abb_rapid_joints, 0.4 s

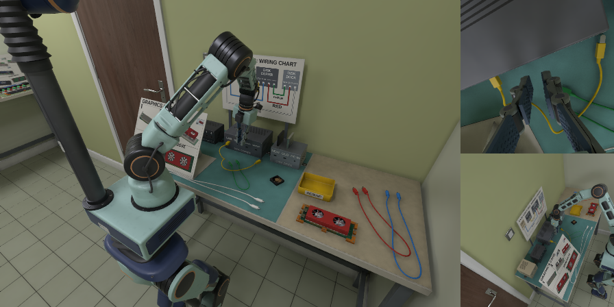R joints 42 44 49 99 -29 49 25, 553 -19 949, 6 16 -98, -14 -98 -17, 17. Torso joints 382. Base. Camera -301 -499 1527, 70 45 -56, 53 -85 -2
MoveAbsJ [42.0,43.9,48.7,99.0,-29.5,49.0,24.6], vmax, fine, tool0;
g_MoveTo 16.9;
Set_torso [382.0];
Set_base [0.0,0.0,0.0];

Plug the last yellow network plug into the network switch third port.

MoveAbsJ [58.4,50.8,51.7,95.7,-23.0,48.7,14.2], vmax, fine, tool0;
Set_base [-0.1,0.0,0.0];
